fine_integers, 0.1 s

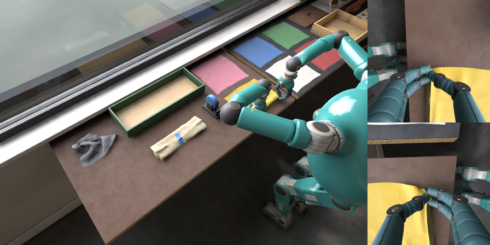R 417 -117 27, -2 0 -100, -100 -1 2, 0, tips 0 -6 142, 12 5 144, -12 6 144. L 412 115 26, -3 -1 -100, 100 0 -3, 0, tips 0 6 142, 12 -5 144, -12 -5 145. Base. Camera -14 943 1119, 48 -37 -80, -63 -77 -2
41682,-11723,2672,22209,-22059,-173,0,0,-598,14214,1151,537,14430,-1152,590,14429,41247,11497,2631,-22097,-22134,398,0,0,594,14246,1151,-457,14428,-1151,-479,14460,0,0,0

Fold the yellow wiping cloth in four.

41846,-11714,3939,22209,-22067,-170,0,0,853,13412,1152,-720,13826,-1152,-692,13829,41471,11452,3789,-22056,-22153,417,0,0,-987,13347,1151,769,13833,-1151,854,13812,-10,5,0
